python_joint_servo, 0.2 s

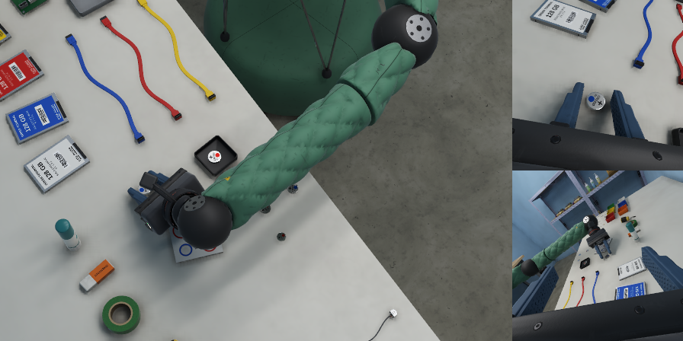R joints 14 49 28 107 -70 74 -17, 683 -580 236, 63 76 -14, 69 -63 -36, 110. L joints 76 1 -70 48 -60 89 -85, 878 -244 20, -53 -61 -59, -76 65 0, 36. Torso joints 552. Camera 1473 16 1422, -41 -4 -91, -6 100 -1
right.servo_j([0.250, 0.857, 0.495, 1.862, -1.228, 1.298, -0.289])
right.gripper.move(0.110)
left.servo_j([1.320, 0.009, -1.227, 0.841, -1.050, 1.559, -1.479])
left.gripper.move(0.036)
torso.move(0.552)

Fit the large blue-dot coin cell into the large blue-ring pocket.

left.servo_j([1.318, 0.009, -1.228, 0.841, -1.051, 1.557, -1.480])
